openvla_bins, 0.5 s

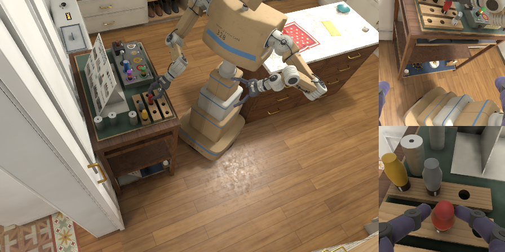R -226 -182 1544, -70 64 33, -50 -76 42, 28, tips 0 -22 146, 0 23 146. L 245 -184 1405, -75 12 65, -9 -99 8, 126, tips 0 75 146, 0 -74 147. Base. Camera 2224, 8 -52 -85

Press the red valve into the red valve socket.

128 128 129 128 128 128 9 128 135 127 128 118 126 128 128 128 128 128 128 255 128 128 128 128 128 128 128 128 128
